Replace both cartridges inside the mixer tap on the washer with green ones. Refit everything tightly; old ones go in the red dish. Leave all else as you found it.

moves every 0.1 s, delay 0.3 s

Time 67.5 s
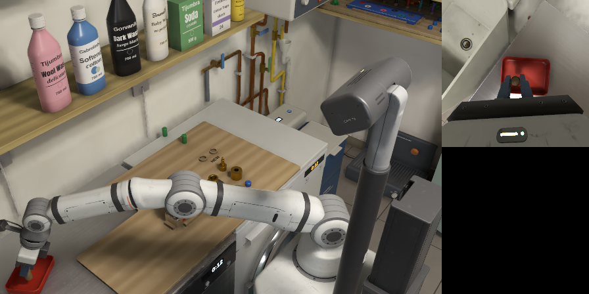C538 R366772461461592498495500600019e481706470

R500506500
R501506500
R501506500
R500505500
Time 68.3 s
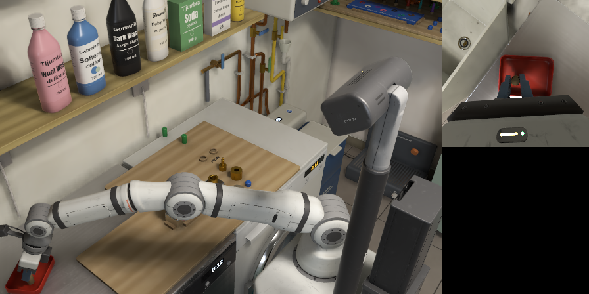C538 R366777461461592498495500600019e480708469

hold
hold
hold
hold
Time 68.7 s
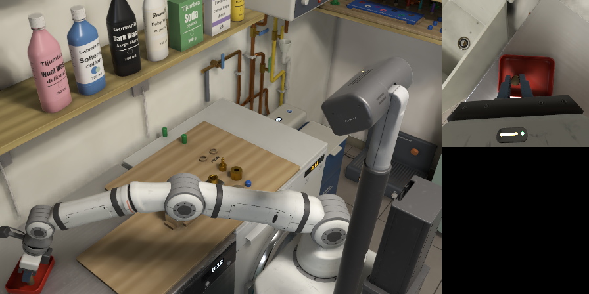C538 R366778461461592498495500600019e480708469

hold
R500500500500500500513
hold
hold
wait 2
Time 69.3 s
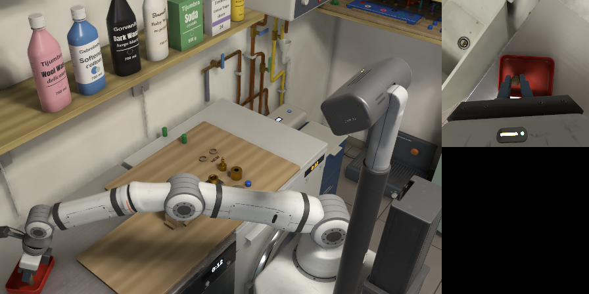C538 R366778461461592498495500600019e480708469

R500497500
R500494500
R500489500
R501485500500500500504
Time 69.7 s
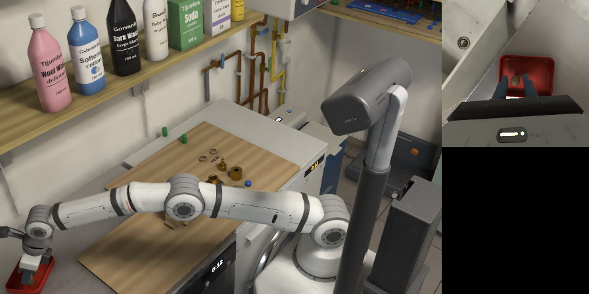C538 R366778461461592498495500600032e480708469

R504484506500502499500
R510485515500505498500
R517487529500506497500
R524488540500507497500
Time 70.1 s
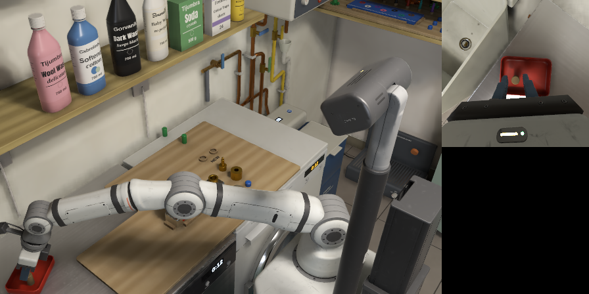C538 R366773461461592498495500600032e481707470

R528491547499507497500
R530494549499507497500
R530496549500506496500
R530497549500506496500
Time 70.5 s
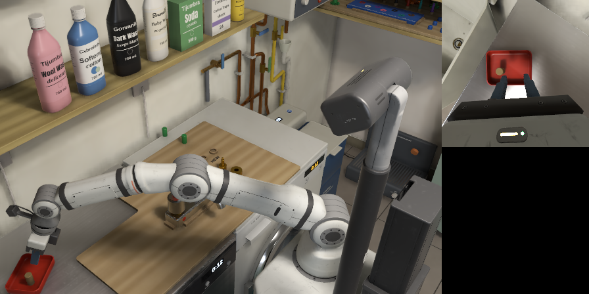C538 R373768474465593501504500600036e484697474

R530497549500507497500
R530497550500507497500
R530497549500507496500
R530498549499507496500
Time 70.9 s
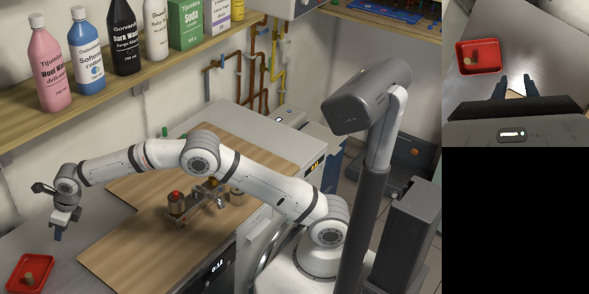C538 R385767494469595503513501599036e491684483

R530499549499507497500
R530499550500507497500
R530499549500507497500
R530499549499507496500
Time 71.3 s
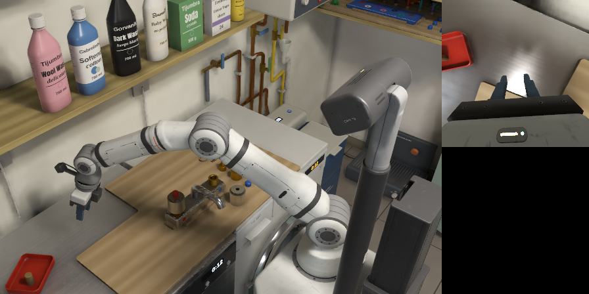C538 R397766514474596505522501597036e497677492

R530500549499507496500
R529500549499507497500
R529500549499506497500
R530500549499506497500
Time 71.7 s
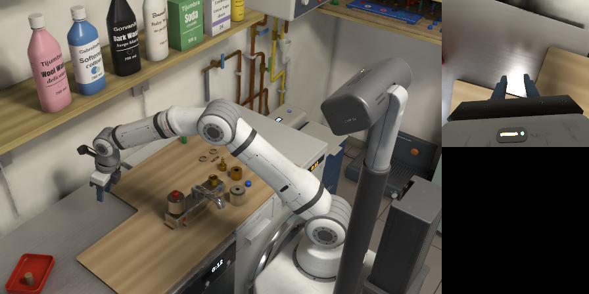C538 R409766534479597507532501595036e503673501

R530500549499507497500
R530501549499507497500
R530500549499507497500
R530501549499507497500
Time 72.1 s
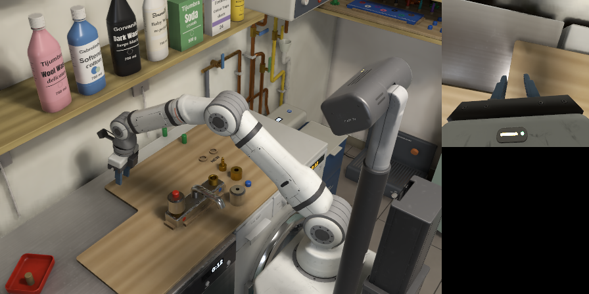C538 R421766554483598507540501592036e507672511

R529501549499507497500
R530502549499507497500
R530501549498507497500
R530501548498507497500
